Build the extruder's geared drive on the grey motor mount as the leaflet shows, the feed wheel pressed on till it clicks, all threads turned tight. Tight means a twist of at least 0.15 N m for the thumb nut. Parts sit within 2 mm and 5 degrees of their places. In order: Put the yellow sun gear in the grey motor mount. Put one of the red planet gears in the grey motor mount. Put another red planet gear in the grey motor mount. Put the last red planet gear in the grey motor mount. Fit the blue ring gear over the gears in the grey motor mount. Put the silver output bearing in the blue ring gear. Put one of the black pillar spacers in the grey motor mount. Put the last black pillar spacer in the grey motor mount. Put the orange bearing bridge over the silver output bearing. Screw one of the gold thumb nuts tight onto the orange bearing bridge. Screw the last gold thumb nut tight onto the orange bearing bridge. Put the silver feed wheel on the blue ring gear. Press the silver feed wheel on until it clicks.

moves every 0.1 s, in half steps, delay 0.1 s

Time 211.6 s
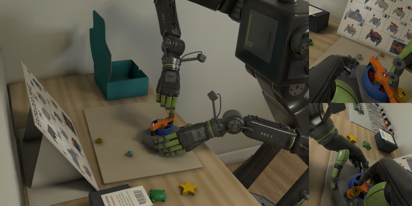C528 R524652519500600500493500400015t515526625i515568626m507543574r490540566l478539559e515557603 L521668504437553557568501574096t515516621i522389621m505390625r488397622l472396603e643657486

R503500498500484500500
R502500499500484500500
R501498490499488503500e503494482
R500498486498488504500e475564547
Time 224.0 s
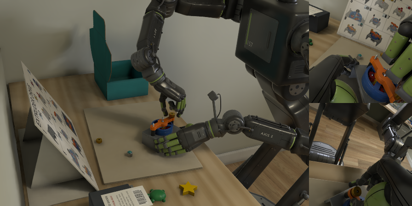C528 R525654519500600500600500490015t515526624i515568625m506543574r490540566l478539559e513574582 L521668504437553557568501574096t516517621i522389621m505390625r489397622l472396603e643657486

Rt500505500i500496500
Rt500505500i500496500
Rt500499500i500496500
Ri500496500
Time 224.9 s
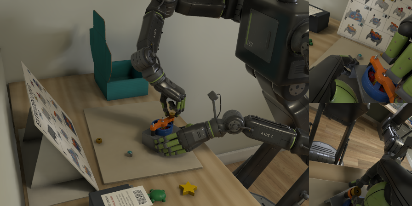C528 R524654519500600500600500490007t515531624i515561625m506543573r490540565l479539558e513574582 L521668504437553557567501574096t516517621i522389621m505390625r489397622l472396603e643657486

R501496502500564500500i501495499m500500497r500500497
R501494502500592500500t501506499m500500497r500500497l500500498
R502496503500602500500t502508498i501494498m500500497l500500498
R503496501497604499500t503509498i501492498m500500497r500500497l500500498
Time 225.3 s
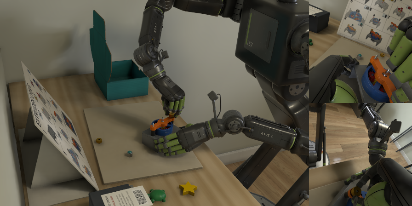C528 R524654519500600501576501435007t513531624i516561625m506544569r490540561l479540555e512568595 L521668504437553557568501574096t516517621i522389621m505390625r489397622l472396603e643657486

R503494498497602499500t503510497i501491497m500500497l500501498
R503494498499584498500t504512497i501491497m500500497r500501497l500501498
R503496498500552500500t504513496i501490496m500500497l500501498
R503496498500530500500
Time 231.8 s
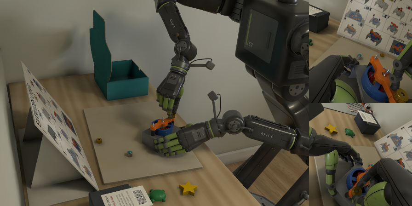C528 R525654519500600500454500411006t515532624i515562625m506544573r490540565l479539558e513565602 L521668504437553557568501574096t516515621i522389621m505389625r488397622l472396603e643657486

R503498501500516500500i502487496m500500497r500500497l501500497e499502491
R503498501500556500500m500500497r500500497l501500498
R504498500500588500500m500500497r500500497l501500498e494532445
R503498498500600500500m500500497r500500497l500500498
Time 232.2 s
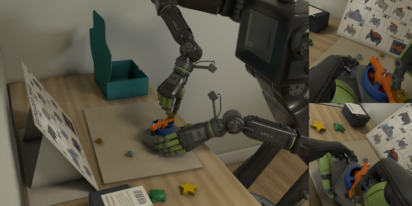C528 R525654519500600500431500428005t514532624i515561625m507544570r490540562l479539555e513568599 L521668504437553557568501574096t516515621i522389621m505390625r488397623l472396603e643657486

R502498499500600500500e507530413
R502498499500600500500t504512496m500500497r500501497l500500498
R502498499503602501500
R503498501503602501500m500500497r500501498l500501498e516542431
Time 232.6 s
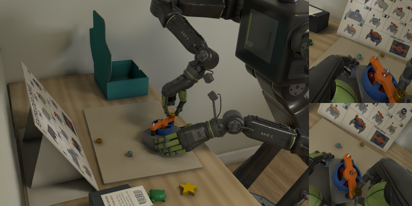C528 R525654519500600500400500505005t513532624i516560625m507544566r490540558l479539553e514578579 L521668504437553557568501574096t516516621i522389621m505390625r488398623l472396603e643657486

R503496501500586500500
R503496501500546500500t504510497i501490497m500501497r500501499l500501499
R503498501t504506499i501494499r500501499l500501499 Lr501500500
R501498502500502500500t504505499i501495499m500501500r500502500l500501500
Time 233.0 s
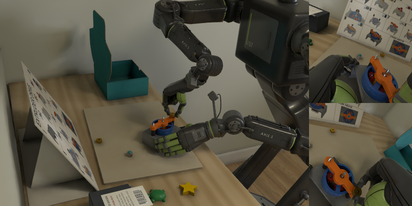C528 R525654518500600500410500543006t514532624i515561626m507545563r490541557l478541551e516583572 L521668504437553557568501573096t516516620i522389621m505390625r489398623l472396603e643657485

Rt504506499i501494498m500500502l500500501
Rt502504499i500496499m500500501r500500501
Rt500501500i500499500m500500499r500499500l500499500
Rt499499500i499502500l500500499
Rt499496500i499504500
Rt500494500i500507500m500499501r500499501l501500501
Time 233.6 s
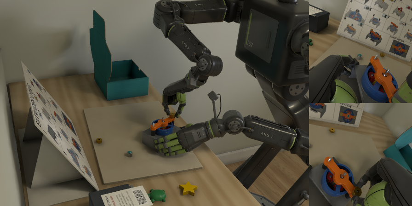C528 R525654518500600500410500543009t514530624i515563626m507545563r490542557l478541551e516583572 L521668504437553557568501574096t516516620i522389621m505390625r489397623l472396603e643657485

Ri500506500m500501504r500498503l500500503
Rt501498500m500500505r500499506l501499503
Ri500501500m499500506l501499506
R503496501500484500500t501500500r500500503
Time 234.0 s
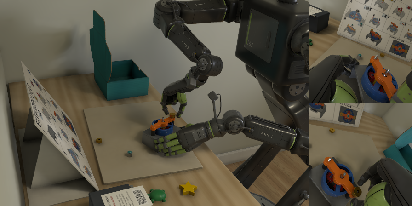C528 R525654519500600500410500543017t514525624i515569626m507545567r490540560l478540554e516583572 L521668504437553557568501574096t516516620i522389621m505390625r489397623l472396603e643657485

R502494499500448500500i500499500r500500502e491474527
R501492502500418500500m500500502r500500502l500500502
R502492503500406500500m500500502e486458563
R501492502500404500500m500500502r500500502e486456575
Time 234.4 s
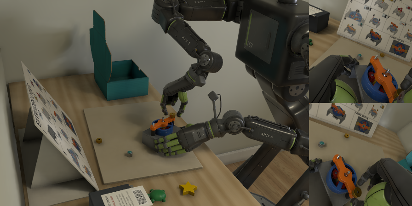C528 R525653518500600500400500510016t515525624i515569626m506544571r490540564l479539559e514578578 L521668504437553557568501574096t516516620i522389621m505390625r489397623l472396603e643658485

R501496502500404500500m500500502e491464579
R503500501500404500500
R503502501500404500500m500500502e500472575
R501502502498404501500
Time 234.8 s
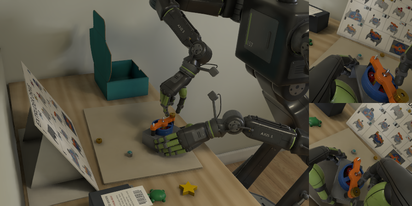C528 R525653519500600501419501441016t515525624i515569626m506544573r490540566l479539560e512570594 L521668504437553557568501574096t516516620i522389621m505390625r489397623l472396603e643657485

R500504500499404498500e508454540
R500504500499420498500
R498500497497458499500
R501500497500488500500
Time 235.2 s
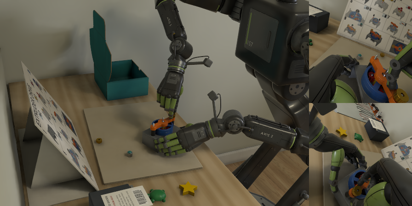C528 R525654519500600500475500403016t515525624i515569626m506544574r490540566l479539560e514561603 L521668504437553557568501574096t516516620i522389621m505390625r489397623l472396603e643657485

R502498499500498500500
hold
Lt501488503i498514504r500501500
hold
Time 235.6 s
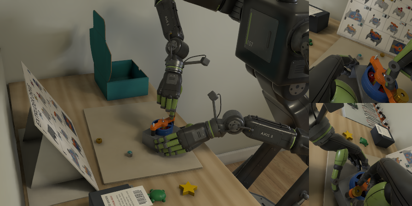C528 R525654519500600500481500402016t515525624i515569626m506544574r490540566l479539560e514560602 L521668504437553557568501574096t516516620i522389621m505390625r489397623l472396603e643657486

R499500498
hold
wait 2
Rt500505500i500493500
hold
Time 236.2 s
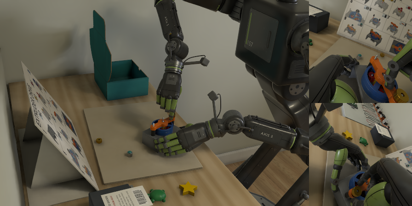C528 R525654519500600500481500402016t515525624i515569626m506544574r490540566l479539560e514560602 L521668504437553557568501574096t517516621i522389621m505390625r488397622l472396603e643657486

Rt500505500i500493499
Rt500504500i501493499
Rt500504500i500498499
Rt500505498i501493498 Lt498488503m500511501
Rt501512496i502486495m500499497r500500497l500500498
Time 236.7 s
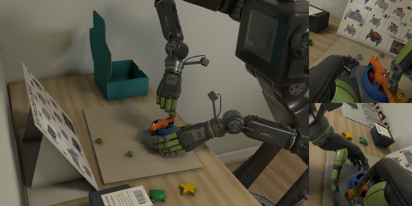C528 R525654519500600500481500402008t515531625i515562626m506544574r490540566l479539560e514560602 L521668504437553557568501574096t517516621i522389621m505390625r488397622l472396603e643657486

Rt502519493i504478492m500500497
R503498501500510500500t502519493m500500497r500500497l501500497
R503498501500536500500t502520493m500500497r500500497e494530509
R503498501500546500500m500500497l501501498
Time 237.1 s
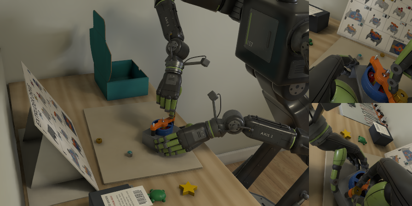C528 R525654519500600500474500403005t515532624i517560626m506544571r491540563l479539557e514561602 L521668504437553557568501574096t517517621i522389621m505390625r488397622l472396603e643657486

R503498501500528500500i502479491m500500497r500500497l500500498
R501498502500510500500m500500497r500500497l500500498
Rt505514496i502484494m500500497l500500498
R501498502t505515495m500500497r499501497l500501498
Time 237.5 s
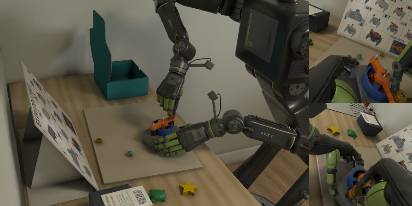C528 R525654519501600500457500410005t513532624i516560625m506544567r491540559l479540554e513566603 L521668504437553557568501574096t517517621i522389621m505390625r488397622l472396603e643657486

R501498502501506502500t505519494i503481493m500500497l500501498
R503498501500522500500t505520493i502480492m500500497l500501498
R504498502500530500500m500501498r500501499 Lt497487502r501501500
R501498502500520500500t506515495i503484494l500501499
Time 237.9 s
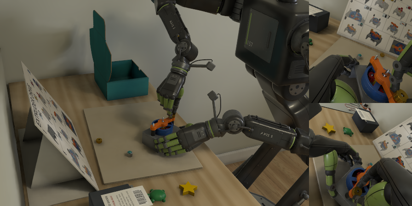C528 R525654519500600500445500416005t513532624i515560625m506545563r490541557l478541552e512569602 L521668504437553557568501574096t517516621i522389621m505390625r488397622l472396603e643657486

Rr500502499
Rt505517494i503482493
Rt505519493i503479492
R503498501501508502500
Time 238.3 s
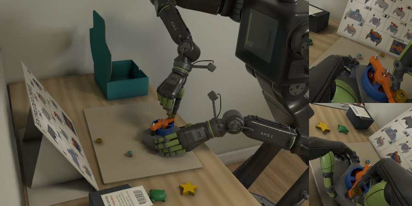C528 R525654519500600500443500418006t515532624i516560625m506545563r490543556l478542551e512569602 L521668504437553557568501574096t516515621i522389621m505389624r488397622l472396603e643657486

R503498501500524500500i504480492
R503498501500530500500
R503498501500520500500t504518494i503481493
Rt504514496i500484494
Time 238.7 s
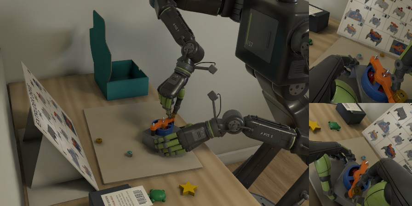C528 R525654519500600500431500428005t514533624i518560626m506545563r490543556l478542551e512571600 L521668504437553557568501574096t516515621i522389621m505389624r488397622l472396603e643657486

Rt505509497i500489496m500500499r500501499
hold
R503498501500506500500t506514496i502486495
R503498501500524500500t505516495i502484494e501502476
